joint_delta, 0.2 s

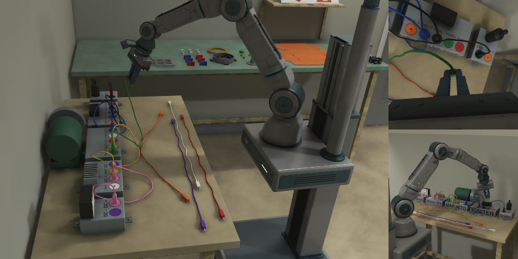R joints 36 31 4 87 4 41 -59, 598 -338 976, 34 -13 -93, 34 -90 25, 11. Torso joints 458. Base. Camera 715 1209 1580, -22 -85 -48, -97 22 5

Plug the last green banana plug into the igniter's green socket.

R514530525474562467529489 B500500500
